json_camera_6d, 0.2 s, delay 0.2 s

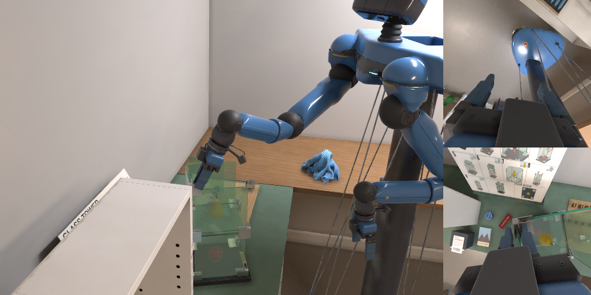R -71 113 1374, -43 85 31, -15 -40 90, 22. L 495 350 1522, 10 90 42, -14 -40 91, 94. Base. Camera 1060, 2 -92 -40
{"right": {"position": [-0.071, 0.113, 1.374], "rotation": [-0.891, -0.339, -0.300, -0.152, -0.401, 0.903], "gripper": 0.022}, "left": {"position": [0.495, 0.350, 1.522], "rotation": [-0.986, 0.146, -0.084, -0.137, -0.401, 0.906], "gripper": 0.094}, "base": [0.000, 0.000, 0.000]}

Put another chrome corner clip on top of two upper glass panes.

{"right": {"position": [-0.057, 0.085, 1.363], "rotation": [-0.891, -0.339, -0.300, -0.152, -0.401, 0.903], "gripper": 0.022}, "left": {"position": [0.495, 0.350, 1.522], "rotation": [-0.986, 0.146, -0.084, -0.137, -0.401, 0.906], "gripper": 0.094}, "base": [0.000, 0.000, 0.000]}
